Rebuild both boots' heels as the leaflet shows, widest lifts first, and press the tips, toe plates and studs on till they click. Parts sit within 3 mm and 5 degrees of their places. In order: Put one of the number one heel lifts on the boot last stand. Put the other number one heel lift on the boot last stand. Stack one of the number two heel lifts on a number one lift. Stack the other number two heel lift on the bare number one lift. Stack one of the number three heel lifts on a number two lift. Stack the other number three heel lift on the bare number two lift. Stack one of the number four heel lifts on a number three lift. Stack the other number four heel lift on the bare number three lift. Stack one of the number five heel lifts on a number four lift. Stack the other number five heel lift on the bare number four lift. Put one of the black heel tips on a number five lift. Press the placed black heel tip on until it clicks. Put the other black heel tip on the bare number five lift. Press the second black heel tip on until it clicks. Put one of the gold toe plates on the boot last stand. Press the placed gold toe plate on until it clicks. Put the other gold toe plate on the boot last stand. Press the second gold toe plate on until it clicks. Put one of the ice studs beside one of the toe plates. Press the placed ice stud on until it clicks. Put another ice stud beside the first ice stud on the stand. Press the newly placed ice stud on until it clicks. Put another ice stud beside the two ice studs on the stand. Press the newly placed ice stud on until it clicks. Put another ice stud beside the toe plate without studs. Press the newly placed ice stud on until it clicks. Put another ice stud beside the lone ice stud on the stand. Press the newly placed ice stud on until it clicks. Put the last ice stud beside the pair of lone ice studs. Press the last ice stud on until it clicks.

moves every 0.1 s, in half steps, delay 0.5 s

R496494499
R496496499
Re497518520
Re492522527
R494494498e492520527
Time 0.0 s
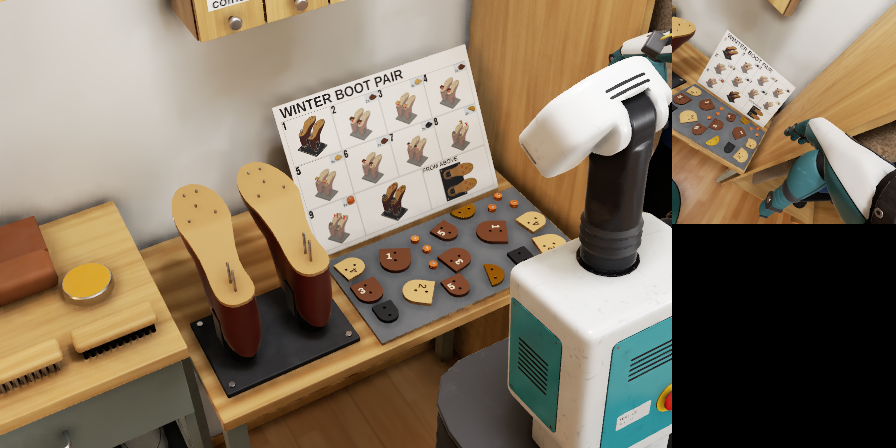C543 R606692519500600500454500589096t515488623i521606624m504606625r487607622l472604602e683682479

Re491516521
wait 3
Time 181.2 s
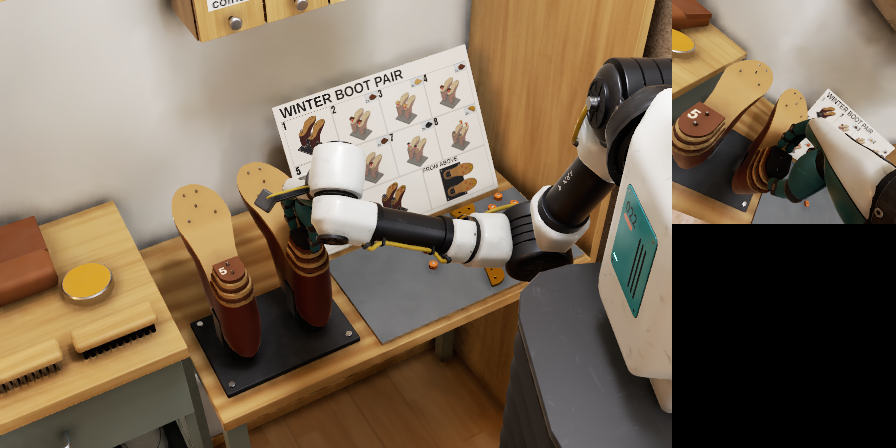C543 R480733497500600500457500590047t515515625i525577626m506577626r490541561l479540555e564718471

hold
Rt500512500i500488500m500487500
hold
Rt500512500i500487500m500487500
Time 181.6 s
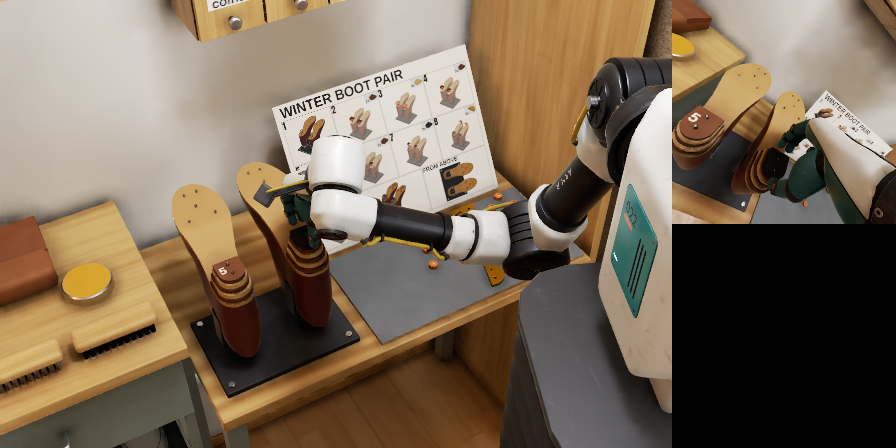C543 R480731497500600500457500590046t515516625i524577625m506577626r491540565l479539558e563717472

Rt500504500m500493500
Rt500504500i500496500m500496500
Rt500502499i500498499m500497499
Rt501511497i499494498m500494497r499500498l501500499
Rt500502500i500499500m500500499r499500500l501500500
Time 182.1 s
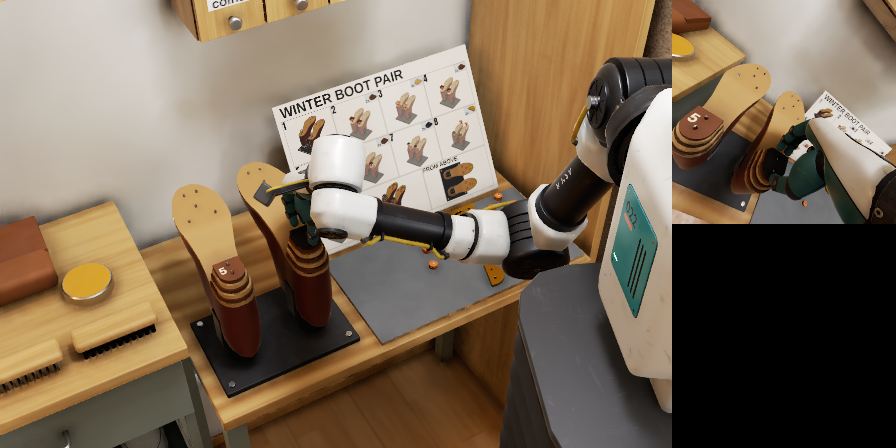C543 R480730497500600500457500590025t515526625i524567626m506566626r491540566l478539559e563717472

R500500497i500501501
R500508497r500500501l500500501
R501518498
R502526497
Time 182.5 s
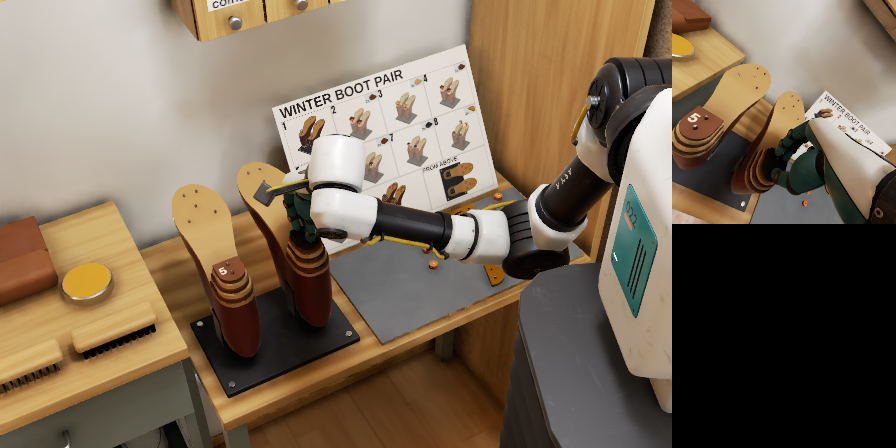C543 R480731497500600500457500590016t515530624i524562625m506561626r491540566l478539559e563717472

R502534497t500499500
R503536500
R503540500i501501500m500500501
hold
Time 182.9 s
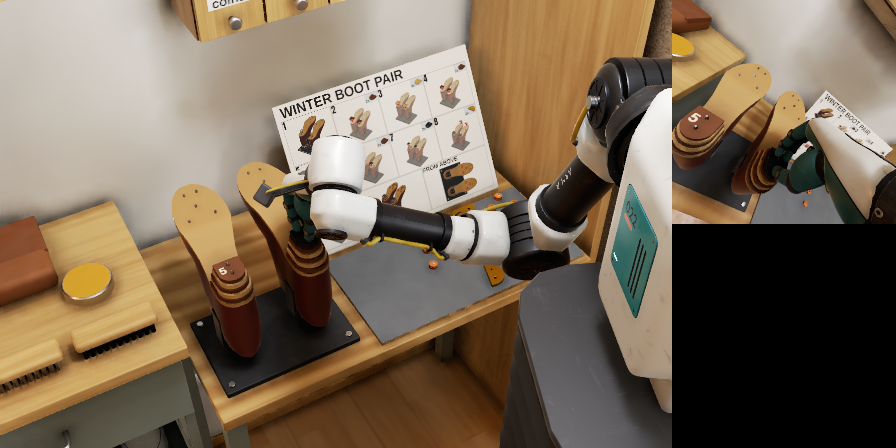C543 R479731497499600500457499590013t515533624i523560625m506561625r490540566l479539559e563717472

R501532498t500499501i501502500
R501518498t500501500i500499500
R501502498t501506499i499497500m500498500r500500498l500500498
R502484497t501510497i499495498m500496498r500500497l501500497
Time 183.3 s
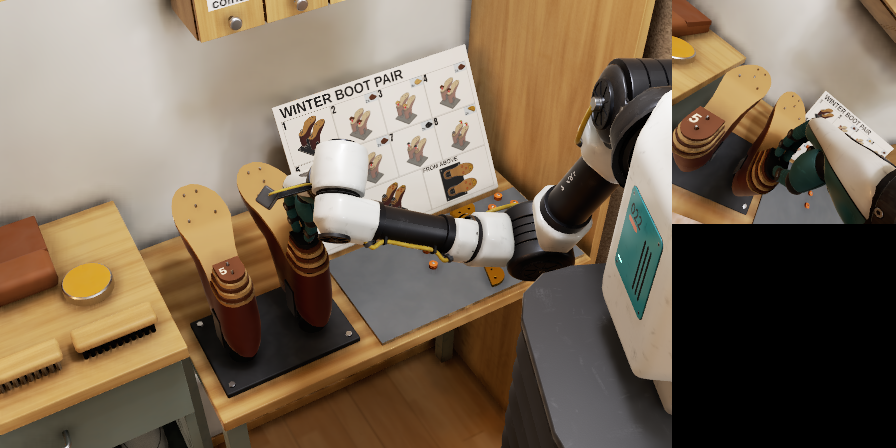C543 R479731497497600501457498590013t515533624i523561625m506561624r490540566l479539560e564717472

R502472497i499495498
R504468495t499495502i501503501m500502501r500500502l500500502
R504478495i501505502r500500502l500500502
Rr500500502
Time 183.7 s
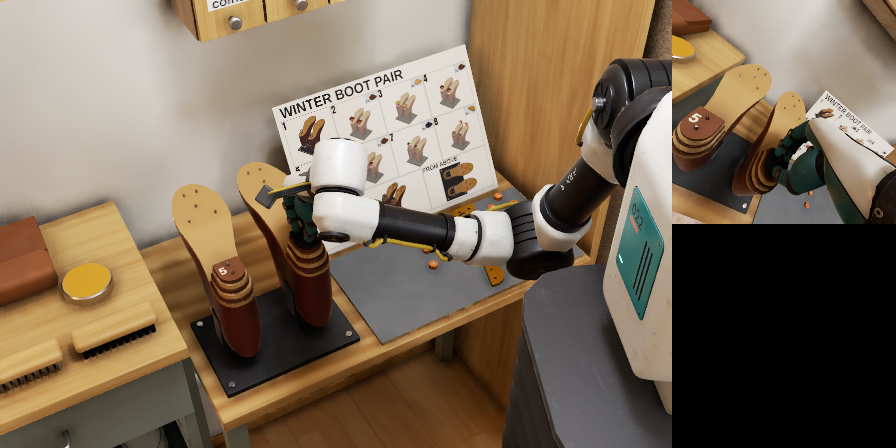C543 R479731497499600500457499590013t515533624i524561625m506561625r490540566l479539560e563717472

Rr500500501
R498498499
hold
hold
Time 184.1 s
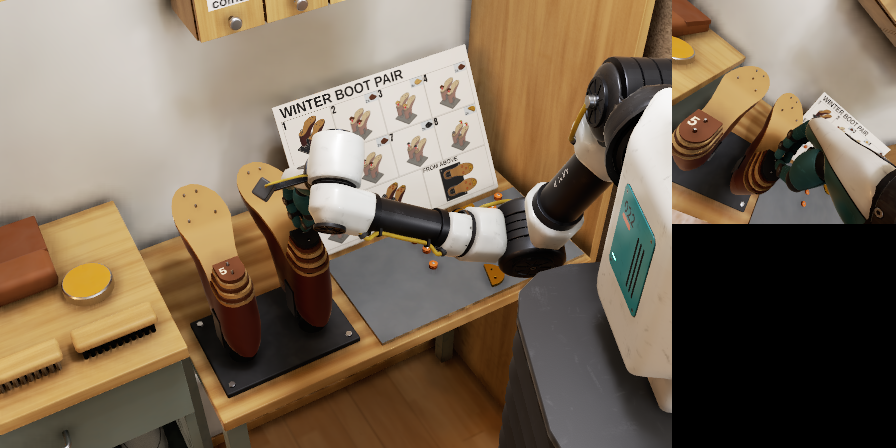C543 R479728497500600500457500590001t516541622i523557624m506558623r490540564l479539557e562717473

hold
R516494502500504500500t500499500i500501500m500501500
R536496513500508500500t500487500i500513500m500513500
R565506524500518500500t500481500i500520500m500520500
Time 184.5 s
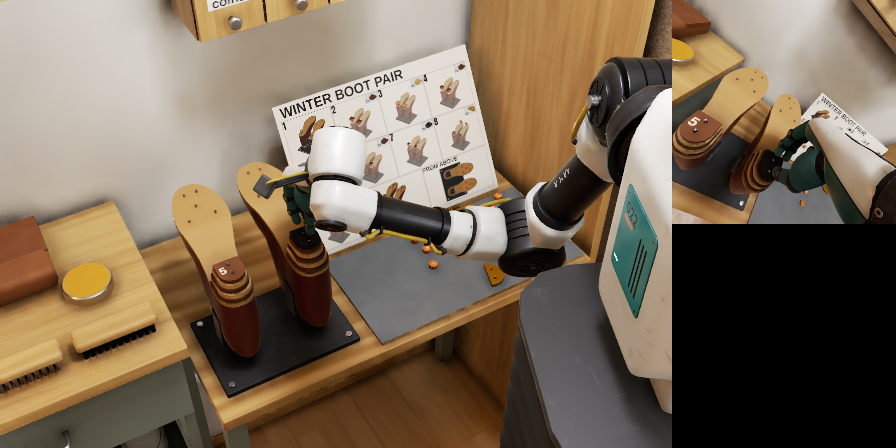C543 R480727497500600500457500590014t515532625i524561625m506561625r490540566l479539559e562717473

R590520531500526500500
R608540535500534500500
R615554533500538500500
R613568529500540500500
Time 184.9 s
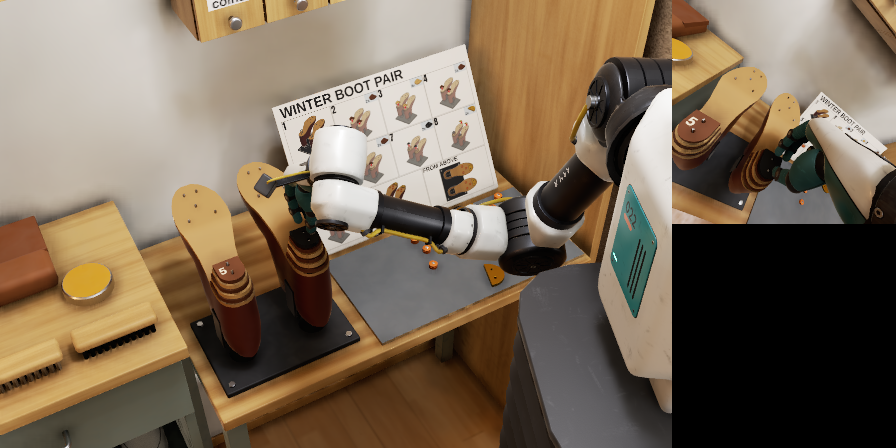C543 R481727497500600500458500591015t515532625i524562625m506562625r490540566l479539559e562717473

R607572526500538500500
R603576528498534499500
R604578530500532497500
R605578532501528498500
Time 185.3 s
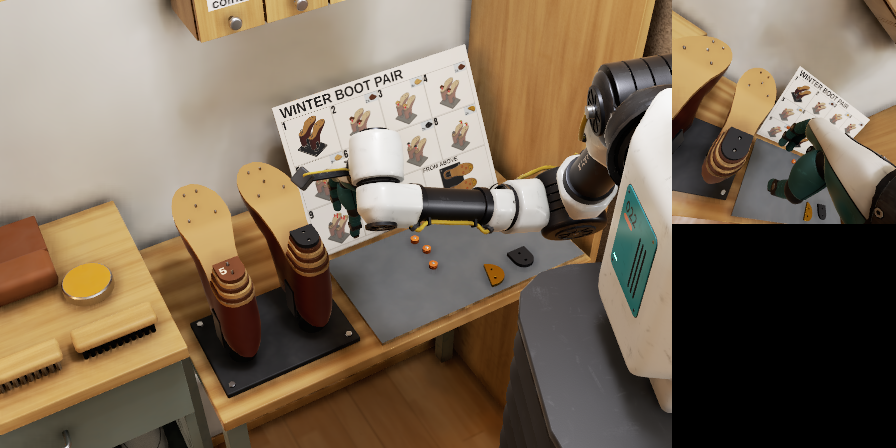C543 R503735505499600500480500598052t514514625i524581626m507581625r490540566l479539559e585711490

R605578535500524500500
R605572538500520500500
R606568541500516500500
R607562545500512500500
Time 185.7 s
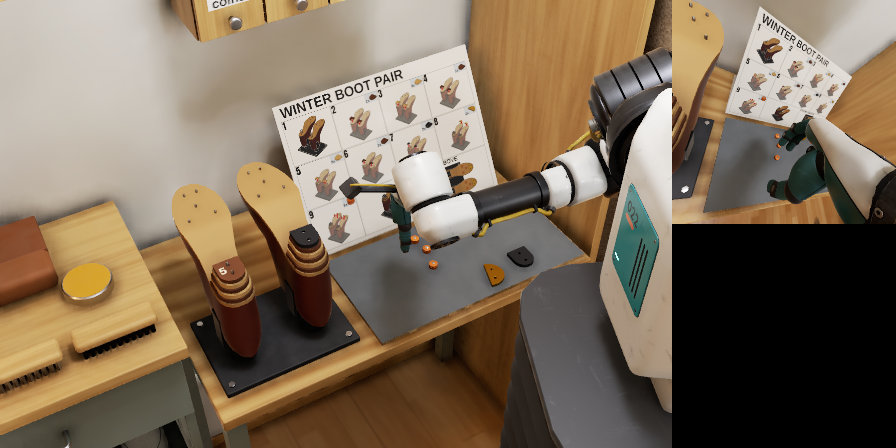C543 R524750511500600500504500600053t514513625i524581626m507581625r490540566l479539559e603699500

R607556549500508500500
R607550552
R604546552
R588536544
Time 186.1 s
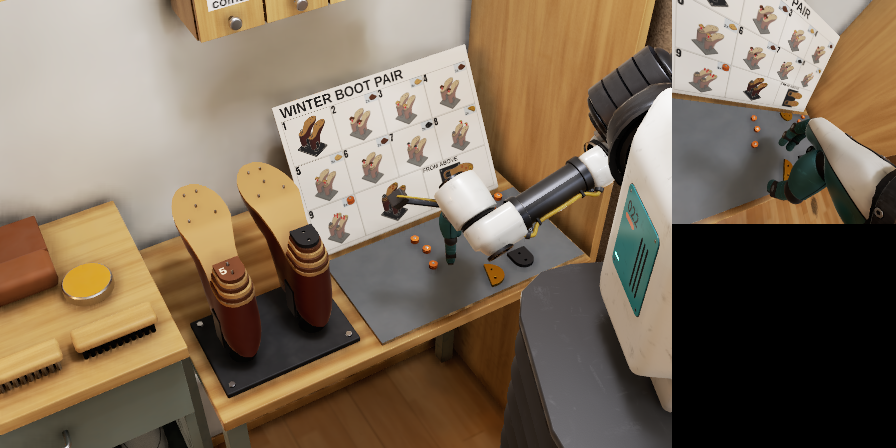C543 R543764518500600500517500598053t514513625i524581626m506581625r490540566l479539559e613690504

R565526534
R536520519
R515518507
R500512500
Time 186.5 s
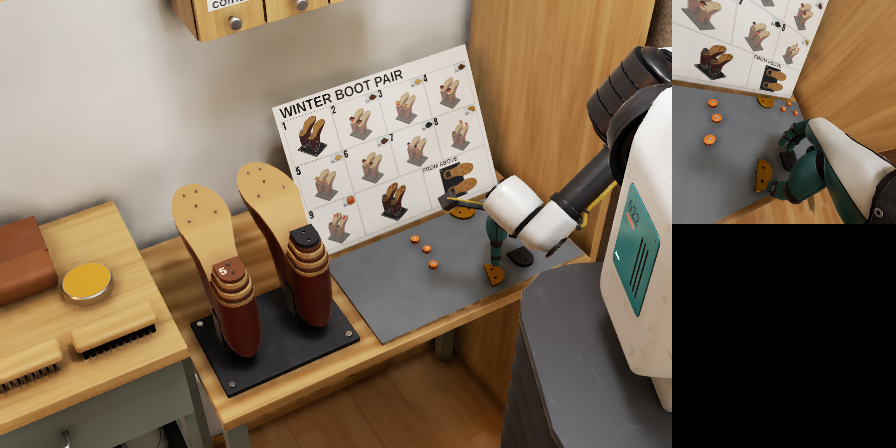C543 R565776529499600500522500598053t514513625i524581626m506581625r490540566l479539559e620677509

R497506498
hold
hold
hold
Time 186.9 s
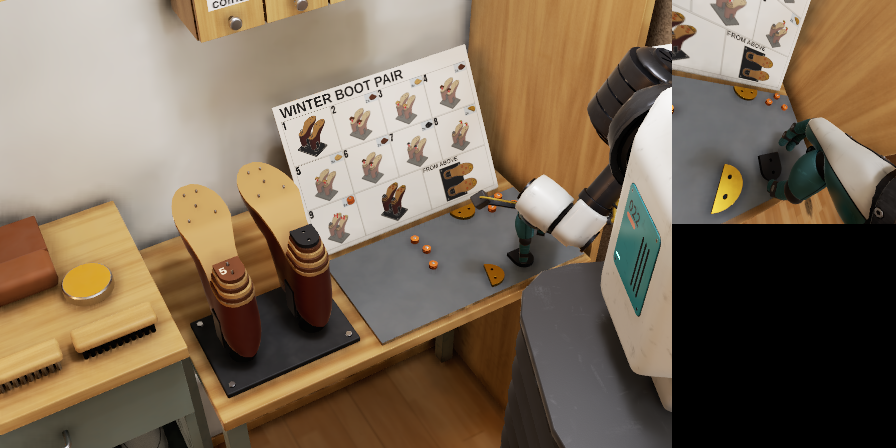C543 R577782535499600500522500598053t514513625i524581626m506581625r490540566l479539559e625673508

hold
hold
R497496498
hold
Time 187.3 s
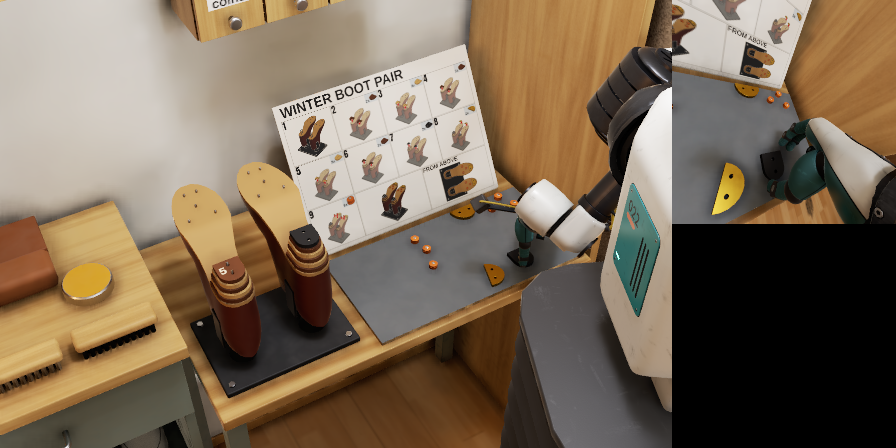C543 R577783535499600500522500598053t514513625i524581625m506581625r490540566l479539559e626676505

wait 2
R498504499
R497510500
R498516499
R498518499t501503500i500496500m500496500
R500514497t501506500i500498500m500498500r500500499
R497508498t500503500i500497500m500497500r500500501
Rt500505499i500498499m500498499r500500499
Rt500501500i500499500m500498500r500500501
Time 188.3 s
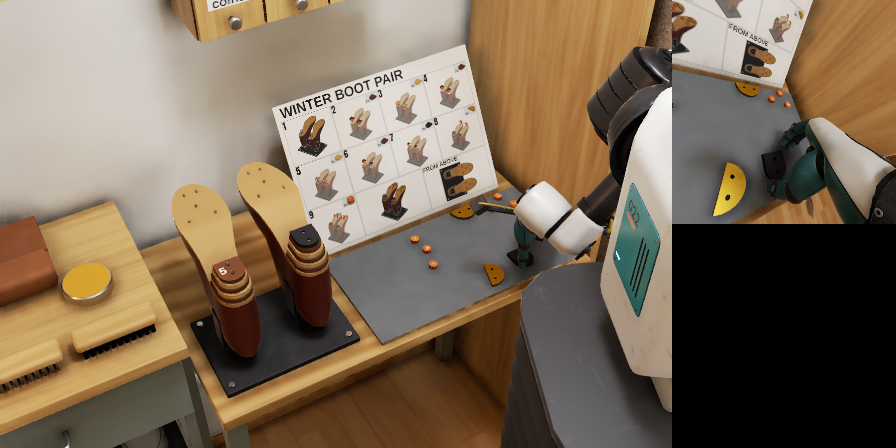C543 R576785536499600500522500598053t514513625i524581626m506581625r490540566l479539559e626678504

Rt500505500i500495500m500495500
hold
Ri500495500m500495500
R500502500501500498500t501501500i500495500m500495500
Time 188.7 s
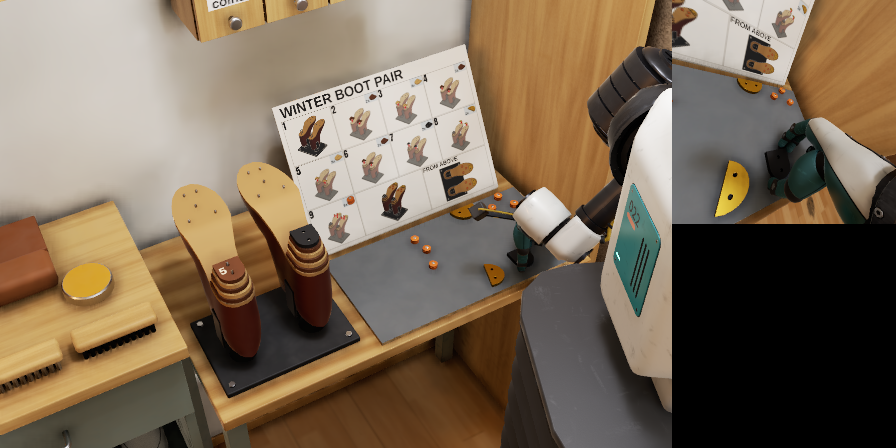C543 R576788535499600500522500598047t515516625i524578626m506579625r490540566l479539559e626681501

Rt501502499i500499500m499500500
Rt501507499i499498500m500499500r500500498
Rr500500497l500500498
R500506497
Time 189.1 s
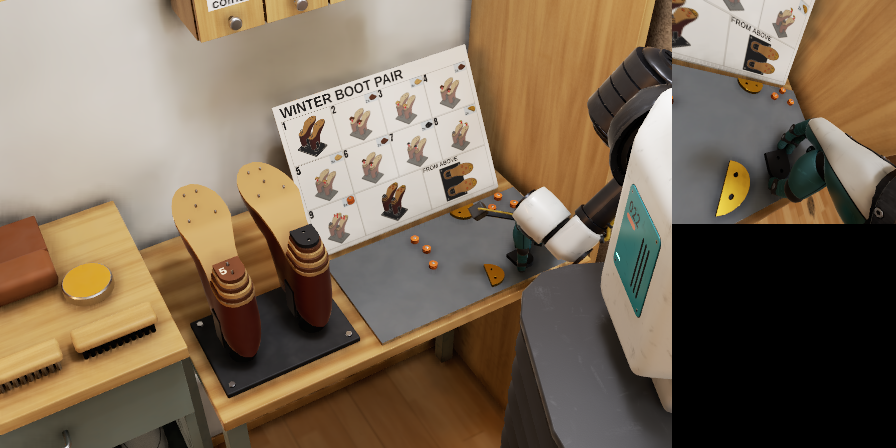C543 R576788535499600500522500598043t514517625i524574625m506575625r490540567l479539559e626681501

R500502497r500500497l500500497
R501496498
R500486500r500501498l501501498
R500478500i500497499m500498499r500501498
R498476496
R498482496t500505499
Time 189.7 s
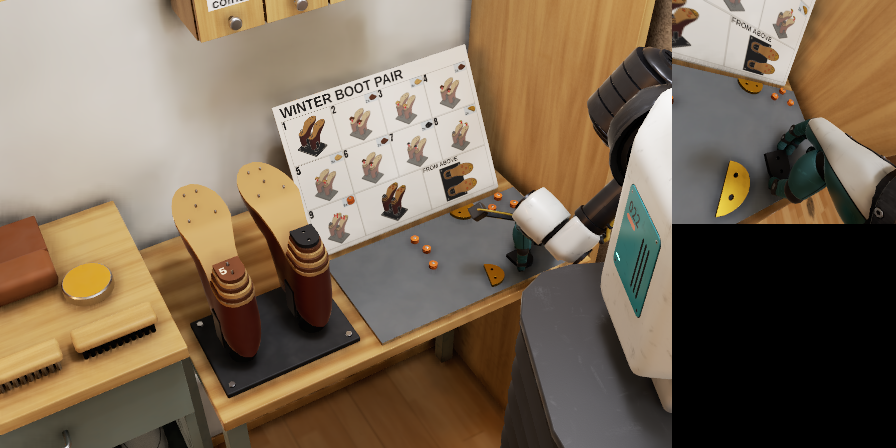C543 R576788535500600500522500598042t514517624i524573626m506574625r490540564l478539557e626682501

hold
R498494499
hold
hold
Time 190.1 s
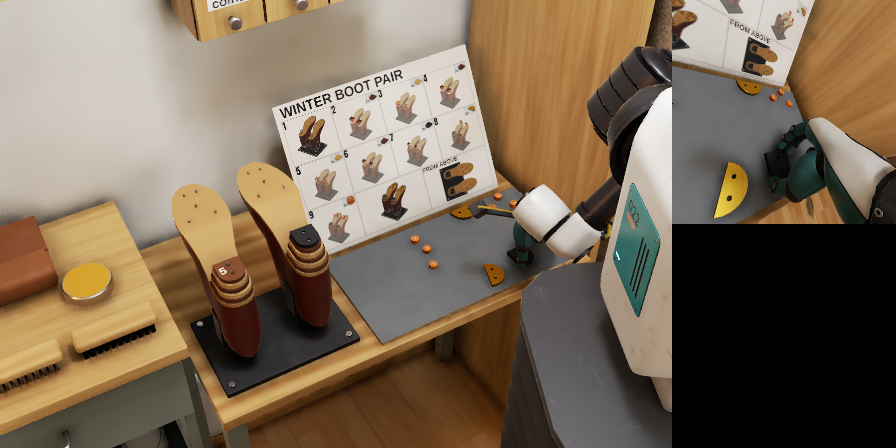C543 R577785536500600500522500598041t515518624i524574626m506574625r490541561l479540555e626678504

hold
R487486484
R472472468500498500500
R447454445500494500500
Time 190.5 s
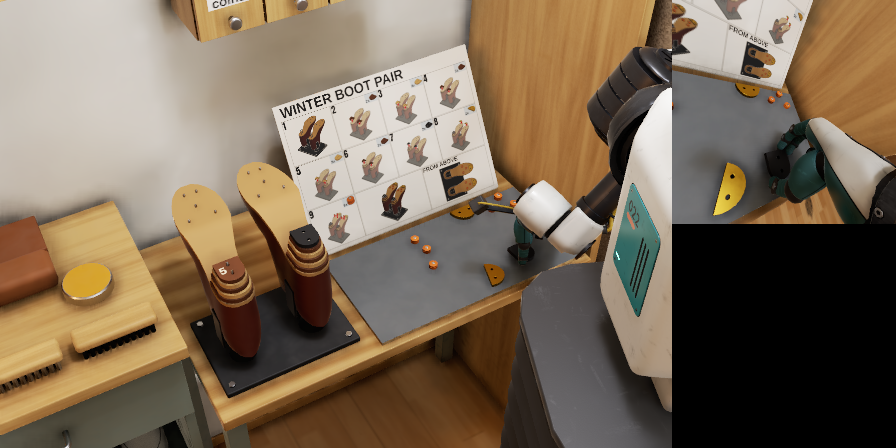C543 R576784535500600500522500598041t514518624i524574625m506574625r490541561l479540555e626677505

R428442427500490500500
R412432417500484500500
R407428418500480500500
R402424421500476500500
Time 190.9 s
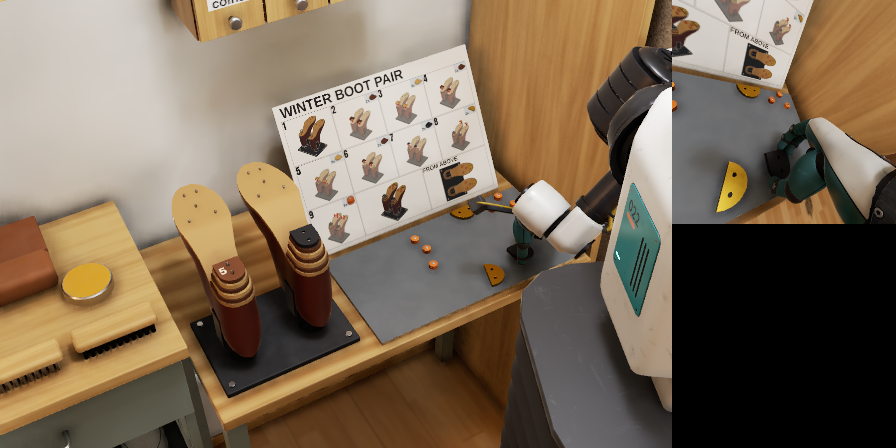C543 R574782533500600500521500598041t514518624i524574625m506574625r490541561l479540555e625676505

R401424426498474499500
R398422432498470499500
R396422438500468500500
R391420441500464500500
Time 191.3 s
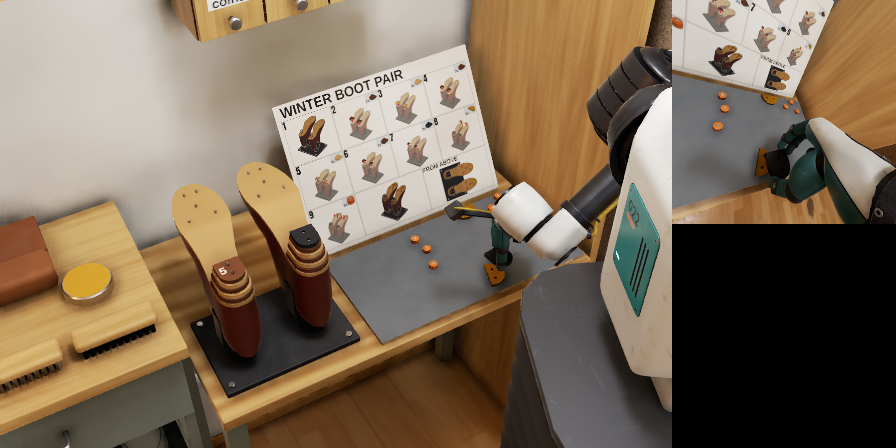C543 R561771520500600500514500599041t514518624i524574625m506574625r490541561l479540555e625678505

R389420447500464500500
R385422455500464500500
R383424460502468501500
R380430468500472500500
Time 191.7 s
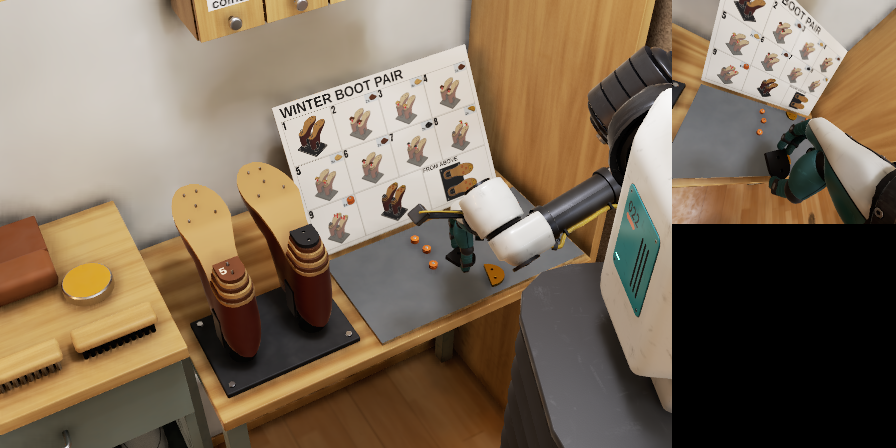C543 R539754504500600500492500600041t514518624i524574625m506574625r490541561l479540555e619695495

R376434473500478500500
R369440478500486500500
R365448480502498501500
R363458480502514501500
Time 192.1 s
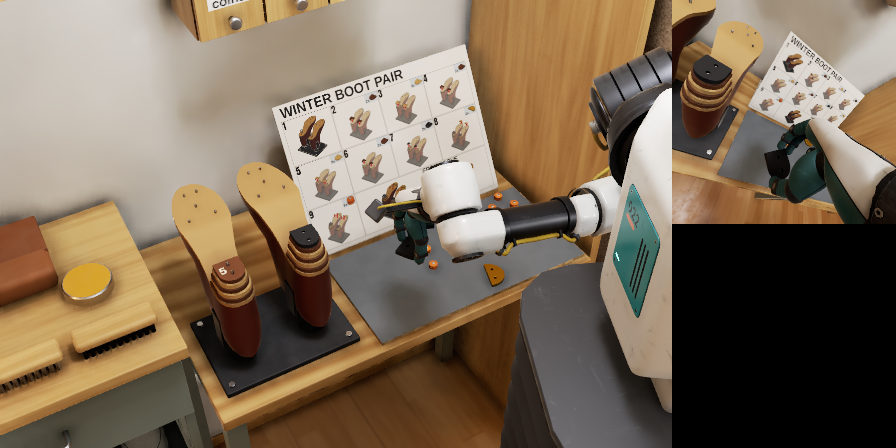C543 R519740496500600500470500596041t514518624i524574625m506574625r490541561l479540555e607708486

R365470480502530501500
R375486480500544500500
R389498478502554501500
R405506475502558501500
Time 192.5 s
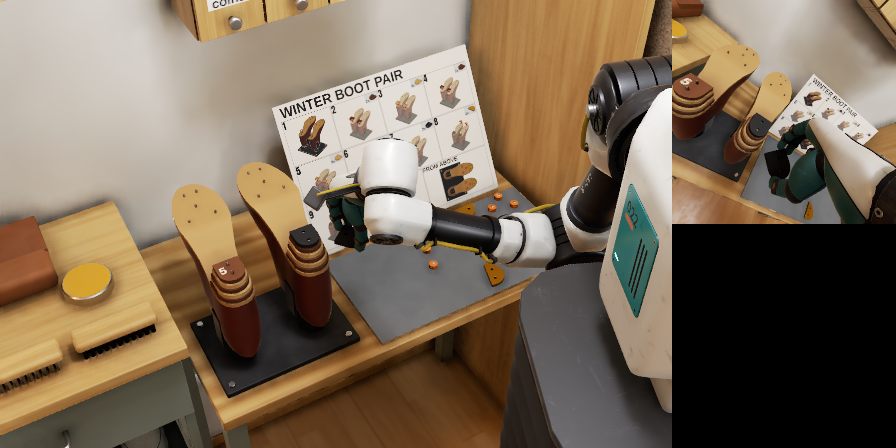C543 R491727491500600500459500591041t514518624i524574625m506574625r490541561l479540555e569720468

R420510475502558501500
R439514477500552503500
R458516482500542503500
R479518488500524500500
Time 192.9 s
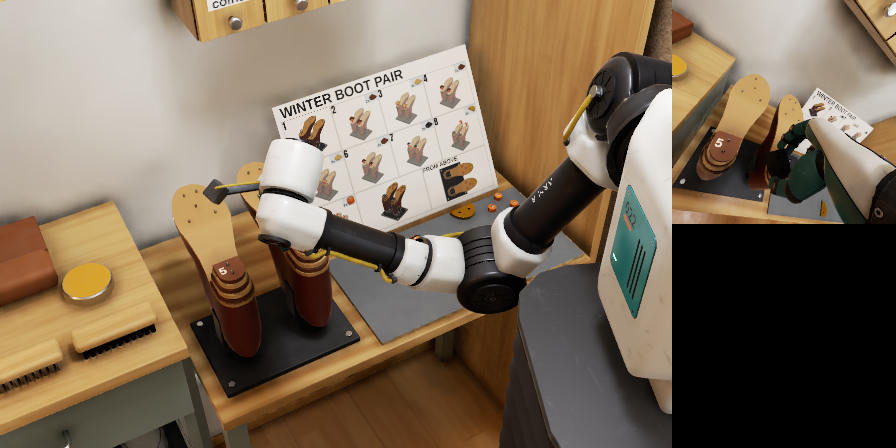C543 R465724487501600500486501599041t514518624i524574625m506574625r490541561l479540555e539712452

R494520495500510500500
R501516498
hold
R501500498
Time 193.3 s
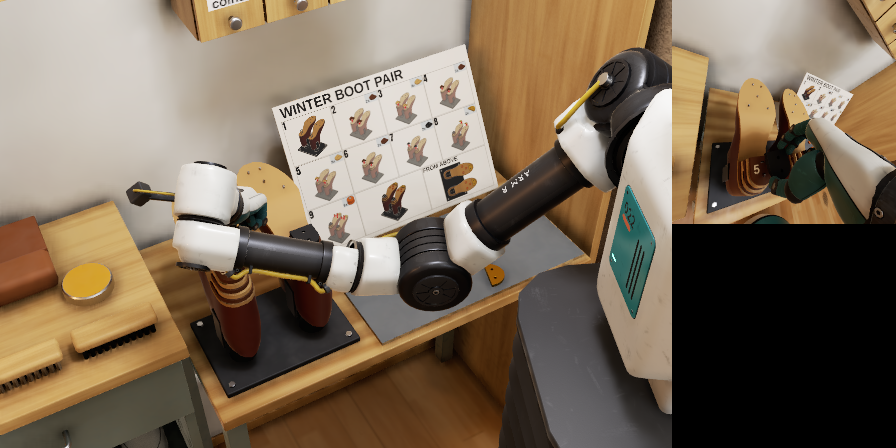C543 R451727482500600500521500598041t514518624i524574625m506574625r490541561l479540555e523700446

hold
hold
hold
hold
